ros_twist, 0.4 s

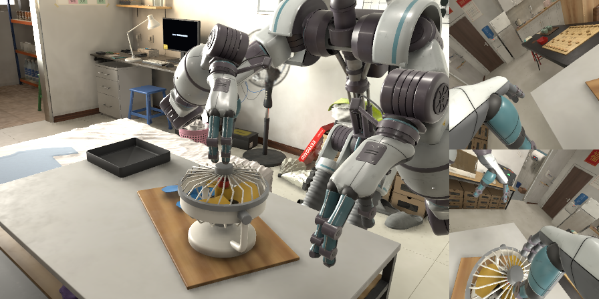R 662 55 251, 0 1 -100, 82 57 1, 61, tips 22 17 153, 34 98 155, 9 99 155. L 724 413 219, 0 0 -100, -100 0 0, 119, tips 21 14 152, 34 -130 154, 9 -130 154. Camera 1283 684 586, -66 -66 -36, -72 70 3

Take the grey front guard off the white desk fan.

right_twist: {linear: {x: -0.003, y: -0.002, z: -0.072}, angular: {x: 0.00, y: 0.00, z: 0.00}}
right_gripper: {position: 0.049}
right_thumb: {thumb_x: -0.002, thumb_y: -0.002, thumb_z: 0.000}
right_index: {index_x: 0.000, index_y: -0.002, index_z: 0.000}
right_middle: {middle_x: 0.000, middle_y: -0.004, middle_z: 0.000}
left_twist: {linear: {x: 0.000, y: 0.000, z: 0.000}, angular: {x: 0.00, y: 0.00, z: 0.00}}
left_gripper: {position: 0.119}
left_thumb: {thumb_x: 0.000, thumb_y: 0.000, thumb_z: 0.000}
left_index: {index_x: 0.000, index_y: 0.000, index_z: 0.000}
left_middle: {middle_x: 0.000, middle_y: 0.000, middle_z: 0.000}
